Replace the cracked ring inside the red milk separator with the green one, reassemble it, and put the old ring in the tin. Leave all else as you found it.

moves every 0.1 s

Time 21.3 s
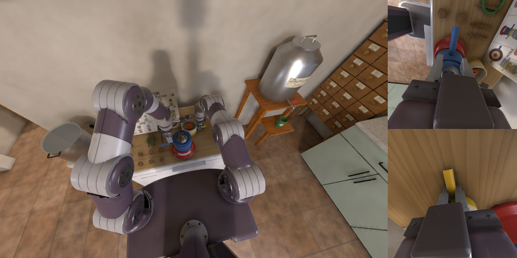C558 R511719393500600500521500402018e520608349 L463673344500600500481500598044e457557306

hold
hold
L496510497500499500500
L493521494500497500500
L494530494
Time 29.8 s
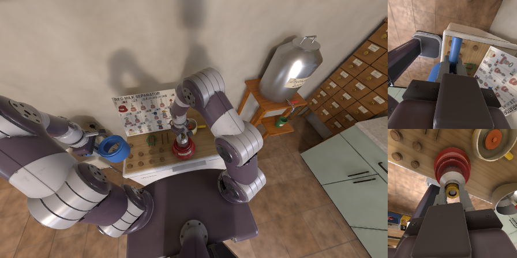C558 R482673349499600500558500581032e506558317 L383654313500600500478500598018e418546281

R502499499500442499500
R502499499500442500500
R502499499500442500500
R502499499501443500500
R502499499501442500500
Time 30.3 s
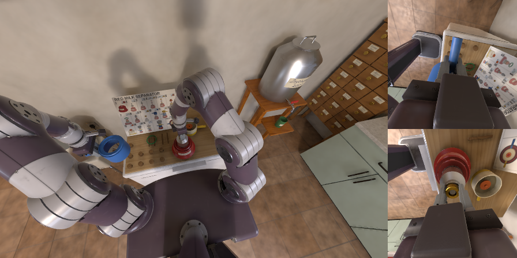C558 R483673349499600500459499591032e506558317 L383654314500600500478500598018e418546281

R502499499500443500500
R502499499500442500500
R502499499500442500500
R501499499500442500500
R501499499500442500500
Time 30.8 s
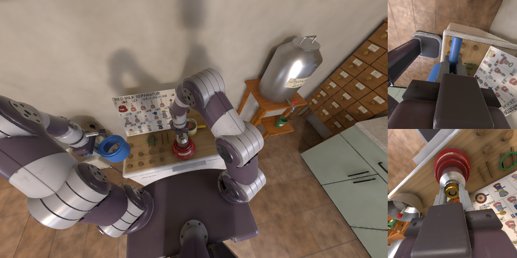C558 R483672349500600500401500512032e506558317 L382654314500600500478500598018e418546281

R501499499500446500500
R502499499500465501500
hold
R501499499500498500500
hold
